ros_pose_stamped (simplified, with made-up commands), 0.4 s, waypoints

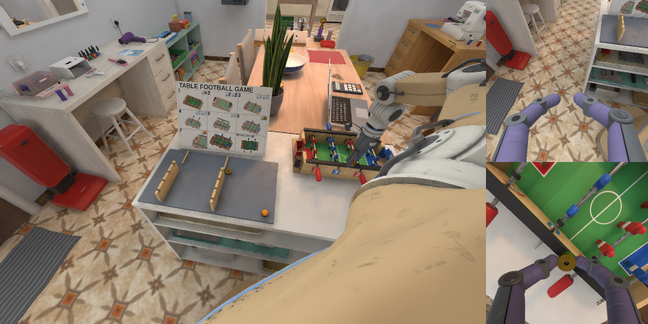R 185 -698 98, 0 0 -100, -8 -100 0, 20, tips 0 -19 146, 0 17 146. L 406 381 216, 63 -44 -64, -57 -82 0, 17, tips 0 17 146, 0 -17 146. Base. Head -40 48. Camera 77 -52 654, 51 -43 -74, -64 -77 0
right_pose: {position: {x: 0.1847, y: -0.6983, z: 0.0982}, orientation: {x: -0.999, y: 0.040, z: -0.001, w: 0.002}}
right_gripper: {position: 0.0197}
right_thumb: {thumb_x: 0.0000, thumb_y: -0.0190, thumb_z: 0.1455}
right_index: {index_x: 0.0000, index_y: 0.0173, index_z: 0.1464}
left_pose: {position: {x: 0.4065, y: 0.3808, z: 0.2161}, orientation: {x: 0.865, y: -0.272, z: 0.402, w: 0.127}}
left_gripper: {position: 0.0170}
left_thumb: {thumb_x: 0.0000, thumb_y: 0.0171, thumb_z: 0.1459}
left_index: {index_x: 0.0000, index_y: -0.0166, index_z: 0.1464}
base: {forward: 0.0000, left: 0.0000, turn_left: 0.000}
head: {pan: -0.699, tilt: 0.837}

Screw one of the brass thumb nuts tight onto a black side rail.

right_pose: {position: {x: 0.1846, y: -0.6982, z: 0.0985}, orientation: {x: -0.993, y: -0.118, z: -0.002, w: 0.002}}
right_gripper: {position: 0.0216}
right_thumb: {thumb_x: 0.0000, thumb_y: -0.0211, thumb_z: 0.1457}
right_index: {index_x: 0.0000, index_y: 0.0196, index_z: 0.1465}
left_pose: {position: {x: 0.4064, y: 0.3809, z: 0.2162}, orientation: {x: 0.865, y: -0.272, z: 0.403, w: 0.127}}
left_gripper: {position: 0.0174}
left_thumb: {thumb_x: 0.0000, thumb_y: 0.0173, thumb_z: 0.1459}
left_index: {index_x: 0.0000, index_y: -0.0168, index_z: 0.1465}
base: {forward: -0.0001, left: -0.0001, turn_left: 0.000}
